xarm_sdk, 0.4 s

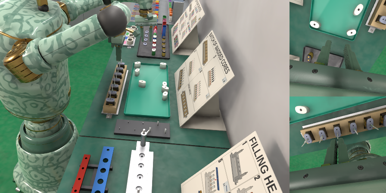R 396 56 152, -1 -2 -100, -15 -99 2, 5. L 542 233 170, 7 -12 -99, -99 8 -8, 30. Base. Camera 411 -941 678, 10 79 -60, 100 -8 5
right.set_servo_cartesian([396.3, 55.8, 151.9, 179.0, 0.2, -8.5])
right.set_gripper_position(38)
left.set_servo_cartesian([542.4, 233.0, 169.9, -175.2, -6.4, -95.2])
left.set_gripper_position(235)
base.move(0.0, 0.0, 0.0)

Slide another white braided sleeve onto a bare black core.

right.set_servo_cartesian([396.5, 56.6, 145.4, 179.2, 0.2, -8.5])
right.set_gripper_position(51)
left.set_servo_cartesian([542.5, 232.8, 169.9, -175.2, -6.4, -95.2])
base.move(0.1, 0.0, 0.0)
